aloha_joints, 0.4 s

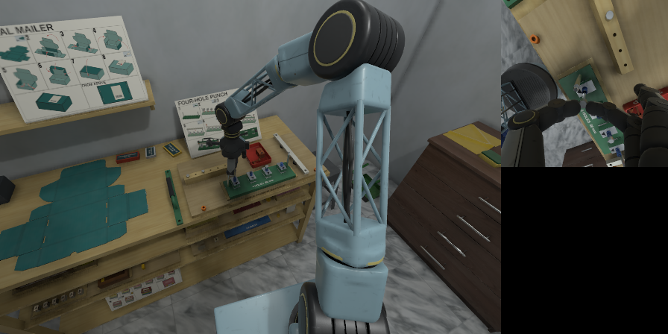R joints 21 36 36 107 -27 47 51, 687 79 939, -2 1 -100, 93 -36 -2, 7, tips 0 -18 158, 30 95 176, 0 12 160, -30 95 176. Torso joints 482. Camera 18 183 1636, 68 -18 -71, -25 -97 0
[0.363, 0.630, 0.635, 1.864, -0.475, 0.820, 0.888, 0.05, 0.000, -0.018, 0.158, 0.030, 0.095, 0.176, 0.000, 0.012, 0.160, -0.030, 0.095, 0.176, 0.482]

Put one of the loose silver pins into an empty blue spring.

[0.388, 0.659, 0.652, 1.838, -0.446, 0.847, 0.849, 0.00, 0.000, -0.013, 0.155, 0.030, 0.095, 0.176, 0.000, 0.003, 0.155, -0.030, 0.095, 0.176, 0.482]
